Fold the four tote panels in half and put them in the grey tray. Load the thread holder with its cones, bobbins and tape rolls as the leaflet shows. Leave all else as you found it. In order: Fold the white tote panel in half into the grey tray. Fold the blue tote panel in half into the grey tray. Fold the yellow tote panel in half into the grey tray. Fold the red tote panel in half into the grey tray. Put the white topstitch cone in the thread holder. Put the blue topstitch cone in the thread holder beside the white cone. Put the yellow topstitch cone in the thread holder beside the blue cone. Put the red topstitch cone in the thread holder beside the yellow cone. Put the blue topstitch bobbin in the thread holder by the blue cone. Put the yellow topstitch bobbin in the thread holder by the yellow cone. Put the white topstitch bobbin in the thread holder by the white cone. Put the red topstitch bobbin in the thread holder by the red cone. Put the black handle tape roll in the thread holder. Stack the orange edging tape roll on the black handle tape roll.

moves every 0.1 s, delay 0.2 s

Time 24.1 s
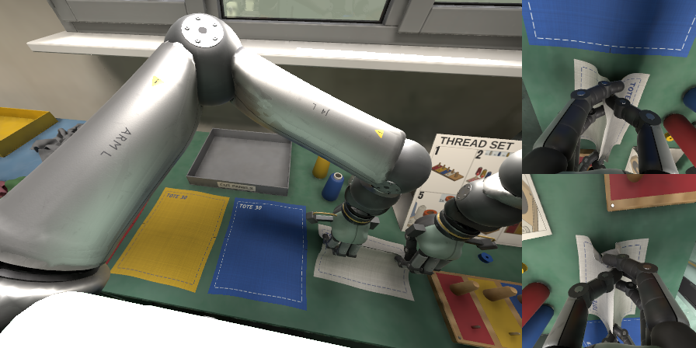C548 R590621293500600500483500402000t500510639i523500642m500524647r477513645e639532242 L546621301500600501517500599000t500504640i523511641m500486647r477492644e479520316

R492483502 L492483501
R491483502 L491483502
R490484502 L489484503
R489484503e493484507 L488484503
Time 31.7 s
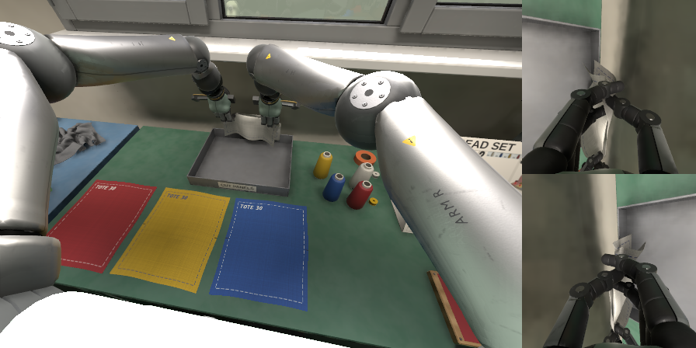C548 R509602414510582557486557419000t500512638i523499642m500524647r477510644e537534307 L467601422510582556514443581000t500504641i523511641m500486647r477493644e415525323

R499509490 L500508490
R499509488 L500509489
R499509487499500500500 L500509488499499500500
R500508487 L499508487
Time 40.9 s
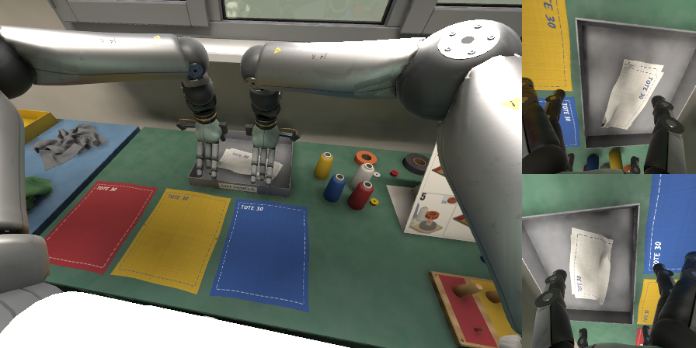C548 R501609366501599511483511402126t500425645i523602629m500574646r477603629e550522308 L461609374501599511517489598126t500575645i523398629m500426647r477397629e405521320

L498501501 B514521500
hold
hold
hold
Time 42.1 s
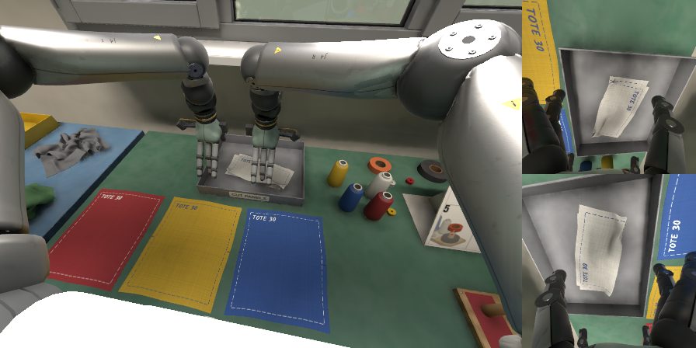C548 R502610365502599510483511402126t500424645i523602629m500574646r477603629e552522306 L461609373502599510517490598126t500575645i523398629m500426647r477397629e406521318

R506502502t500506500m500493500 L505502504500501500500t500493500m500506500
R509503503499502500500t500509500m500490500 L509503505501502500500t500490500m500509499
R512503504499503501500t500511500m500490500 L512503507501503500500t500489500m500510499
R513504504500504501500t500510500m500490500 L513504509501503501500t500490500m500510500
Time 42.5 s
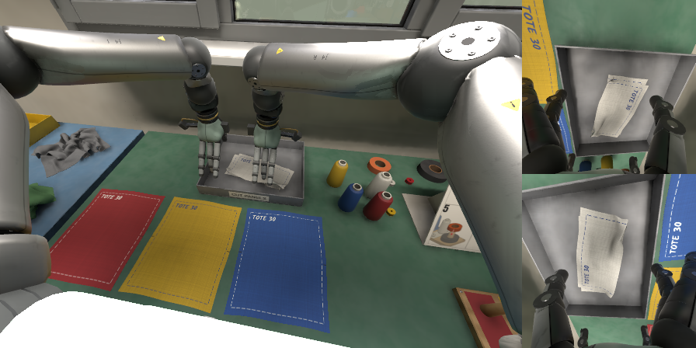C548 R504611367502600510481510402120t500430645i523602629m500567647r477603629e553522306 L464610375502599511518489598119t500569645i523398629m500432647r477397629e409521319

R514506505499504501500t500508500m500489500 L514506510501504501500t500492500m500510500
R513507505499504501500t500506500m500489500 L513507510501504500500t500494500m500511500
R512507505499504500500t500506500m500488500 L512508510501503500500t500494500m500511500
R512508504499504500500t500506499m500488500 L511508510501503500500t500494500m500511500
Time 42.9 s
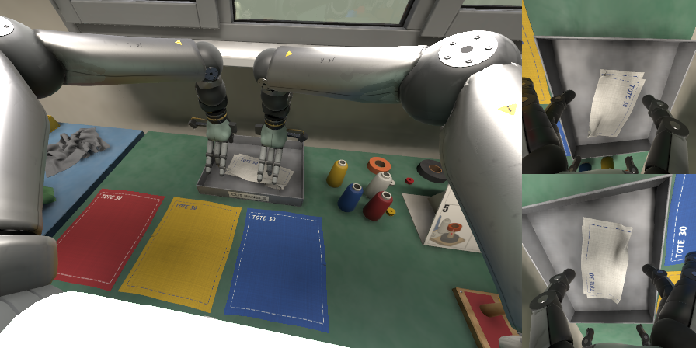C548 R509613369501600508475508403097t500440646i523602629m500555647r477603629e556525307 L469613380502599511524489596097t500559645i523398629m500445647r477397629e415523322

R511509503500505501500t500507499m500488500 L511508510501504500500t500493500m500512500
R511509503500505501500t500508499m500488500 L510508509501504500500t500492500m500512500
R510509503499504500500t500509500m500488500 L508509509502503501500t500492500m500512500
R508509503499504500500t500509500m500488500 L507510509502503501500t500491500m500512500
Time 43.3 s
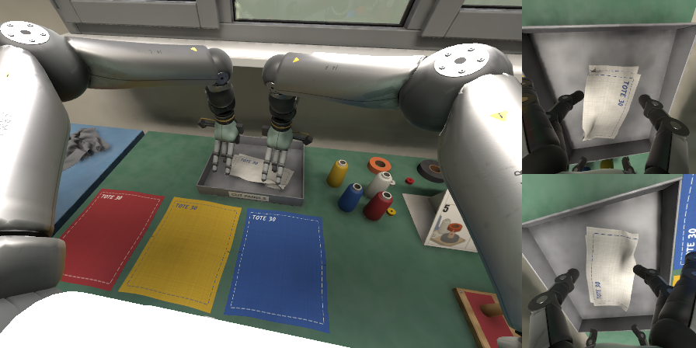C548 R514618372501600507469507405076t500447645i523602629m500541647r477603629e557528308 L473617385503599512529488595077t500553645i523398629m500458647r477397629e421526325

R507510502499504501500t500509500m500488500 L506510510501503500500t500491500m500512500
R508510502499504501500t500509500m500494500 L504510509499503500500t500491500m500511500
R507511502499505500500t500509500m500495500 L504511509498503501500t500491500m500505500
R505512502498505500500t500510500m500496500 L504512510498503501500t500491500m500504500
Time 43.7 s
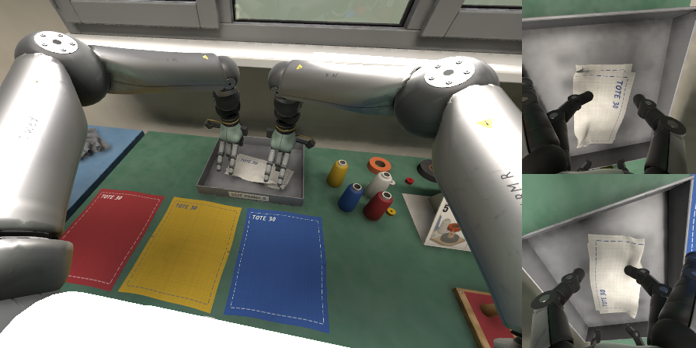C548 R517622373501600505463505407054t500456645i523602629m500528647r477603629e558532309 L476622389502599512533488593054t500544646i523398629m500472647r477397629e427529327

R505512502498504501500t500511500 L503513509497503501500t500490499
R504513501498504501500t500512500 L502512508497502501500t500489499
R504512500498504500500t500502500m500495499 L503511506498502500500t500498499m500504499
R503509499499503500500t500508498i500496503m500485496r500496503 L502508504498501500500t500491498i500503503m500515496r500502502
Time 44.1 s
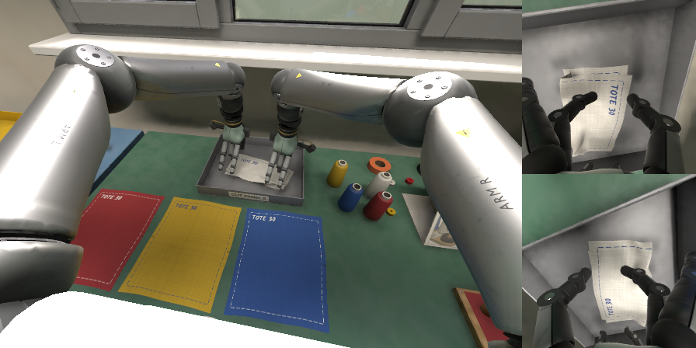C548 R519628375500600502456501410039t500467645i523602629m500524647r477603629e555537310 L477628394501600507537493593040t500533645i523398629m500475647r477397629e435534329

R502505499500502500500t500502500i500501500m500501500r500500501 L501506502t500498500i500500499m500501500r500500499
R501502499t500503500m500503501 L501502501500501501500t500496501m500497501
Rt500503501m500508502 Lt500499501i500499499m500494502r500499499
Rr500501499 L500499498500500500500t500497501i500496496m500496501r500496496
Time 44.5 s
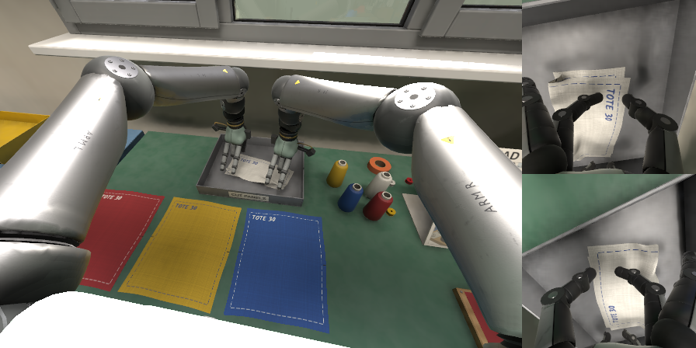C548 R520631375500600500453500412031t500472645i523602630m500520646r477602630e554539310 L477631396501600505539495592031t500529644i523400631m500480646r477400631e440537330

Rt500502500 Lt500497500i500496496r500496496
Lt500498500
Li500496496r500497498
Li500496496
Lr500497497
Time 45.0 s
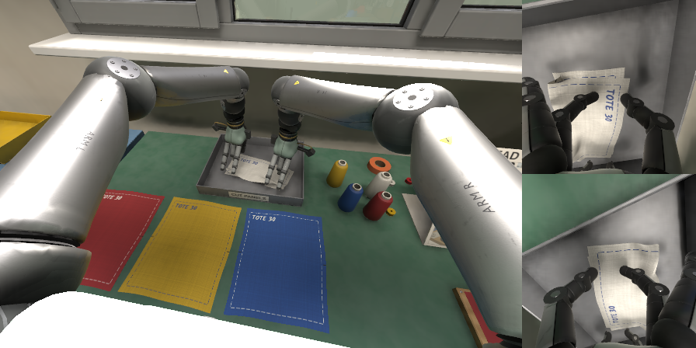C548 R520631375500600501453501411032t500474645i523603629m500524647r477602629e554539310 L477631396501600505539495592032t500526645i523400632m500477647r477400632e440537330

hold
hold
hold
hold
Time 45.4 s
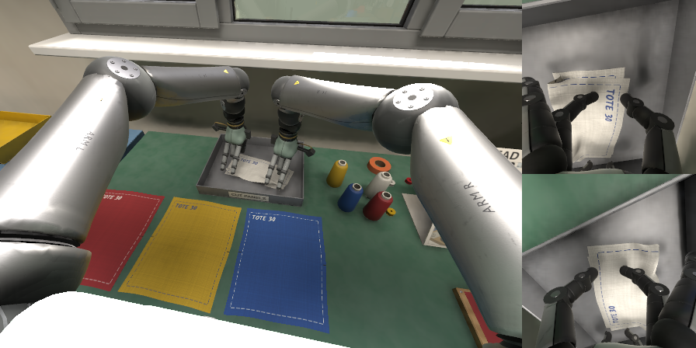C548 R520631375500600501454501411032t500474645i523603629m500524647r477602629e554539310 L477631396501600505539495592032t500526645i523400632m500477647r477397629e440537330

L500500498
L499500498
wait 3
R501502498 L501500499499500500500
R501504498499500500500 L501502499498500501500
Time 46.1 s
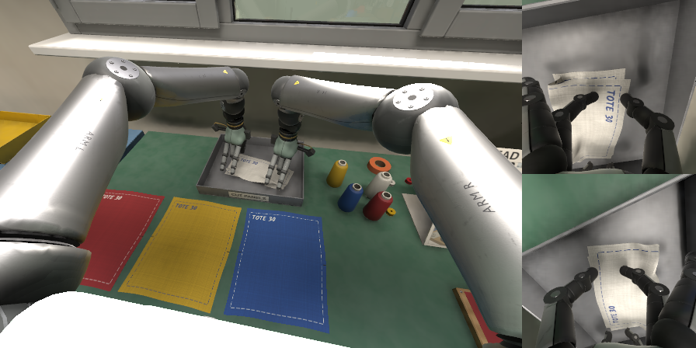C548 R520631375500600501454501411032t500474645i523603629m500524647r477602629e554539310 L477632395501600505539495592032t500526645i523400632m500477647r477397629e439537330

R502505498 L501504498497500501500
R502505499499500501500 L501504498497500501500
R502505499 L501504498497500501500
R501505498 L500504498
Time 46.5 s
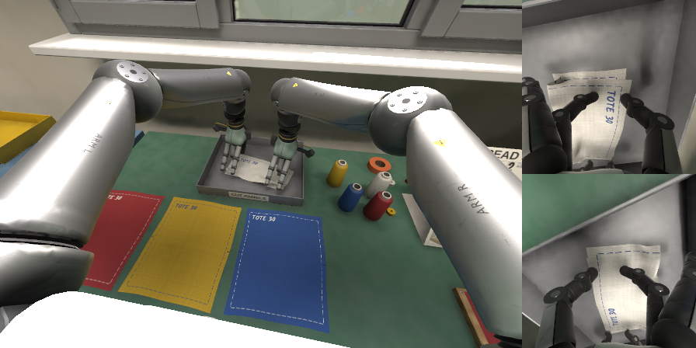C548 R520633375500600499454499411032t500474645i523603629m500524647r477602629e553541310 L477633395500600502539498592032t500526645i523400632m500477647r477397629e444539330

L501502498499500500500
hold
hold
hold
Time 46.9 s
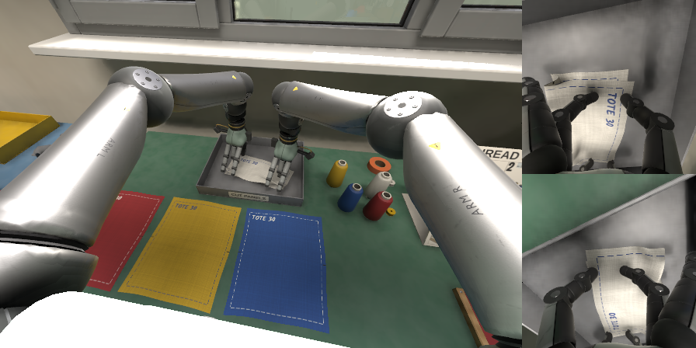C548 R520635375499600499454499411032t500474645i523603629m500524647r477602629e553542311 L478635395500600499539501592032t500526645i523400632m500477647r477397629e447541330

R501500498
R501501498 L500500498
R501502498 L500502498
R500502498 L500503498
R500502498 L500502498
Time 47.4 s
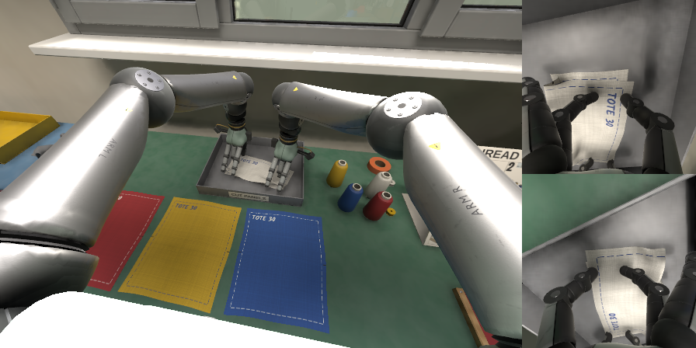C548 R520636375499600499454499411032t500474645i523603629m500524647r477602629e553542311 L477635395500600499539501592032t500526645i523400632m500477647r477397629e447541330

R501502498 L500501498
R501502498 L500502497
hold
R501502498
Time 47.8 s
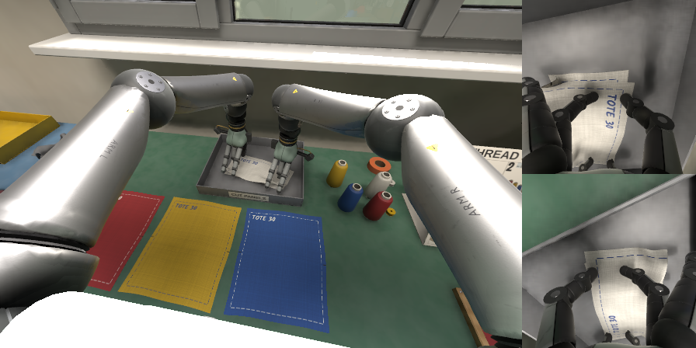C548 R520637375499600499454499411032t500474645i523603629m500524647r477602629e552543311 L477636396500600499539501592031t500526645i523400632m500477647r477397629e446541331

L500502498m500499500
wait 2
R500502498
L500503498
R501502498499500500500 Lm500499500
hold
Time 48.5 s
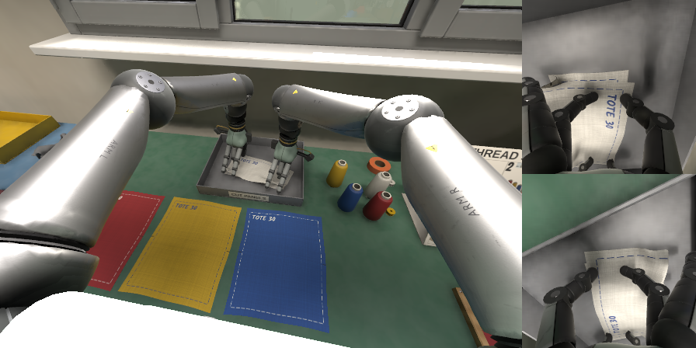C548 R520637376500600499454499411032t500475645i523603629m500524647r477602629e552544311 L478636396500600499539501592032t500526645i523400632m500476647r477397629e447542331

Rt500499501
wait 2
Rt500503500m500496500 Lt500497500i500497497m500503500
Rt500505500m500495500 Lt500495500m500505500
Rm500495500 L499502497
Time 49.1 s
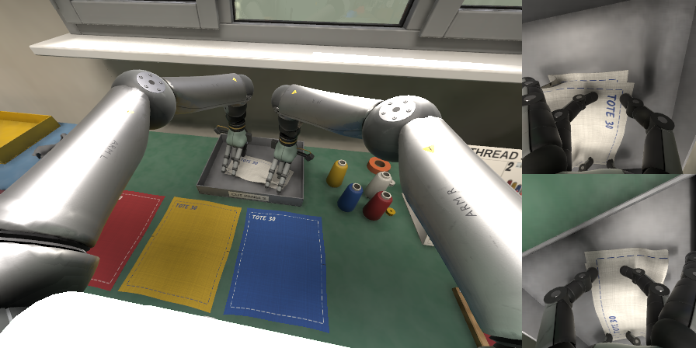C548 R520637376500600499453499412031t500475645i523603629m500524647r477602629e552544311 L478636396500600500539500592031t500525645i523400632m500476646r477397629e447542331

Rt500505500m500495500 Lt500496500i500497497m500505500
Rt500504500m500495500 Lt500496500m500504500
Rt500504500m500495500 L500502498t500496500m500504500
Rt500504500m500495500 Lm500504500
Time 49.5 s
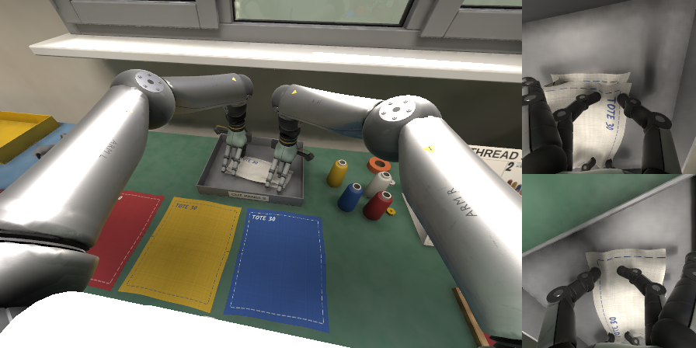C548 R520637376500600499453499412021t500480645i523603629m500519647r477602629e552544311 L477636396500600499539501592021t500521644i523401632m500481646r477397629e446542331

R500502498t500504500m500494500 Lt500496500m500504500
Rt500504500m500494500 Lm500504500
Rt500504500m500494500 Lt500497500m500504500
Rt500504500m500494500 Lt500497500m500504500
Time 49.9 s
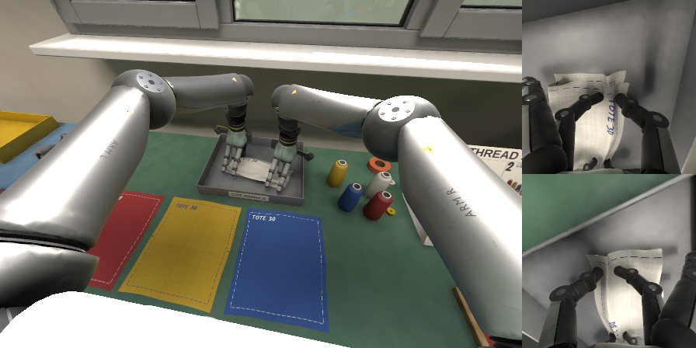C548 R520637376499600499453499412013t500483645i523603629m500514647r477602629e551544311 L478636396500600499539501592014t500517644i523401632m500485646r477397629e447542331

Rt500504500m500494500 L500503498t500496500m500505500
Rt500504500m500494500
Rt500504500m500494499 L499502498t500496500m500505500
Rt500504500m500494499 Lt500501500m500501500
